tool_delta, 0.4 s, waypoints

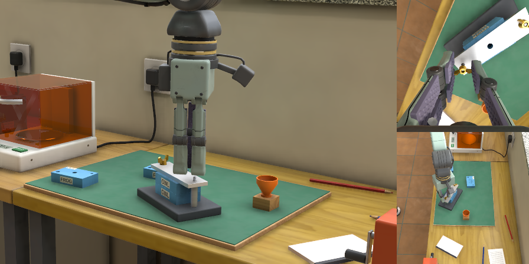R -4 251 922, 0 100 0, 13 0 99, 23. Camera 346, 1 22 97, 100 -3 0

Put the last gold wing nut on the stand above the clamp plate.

R500500510499499501494
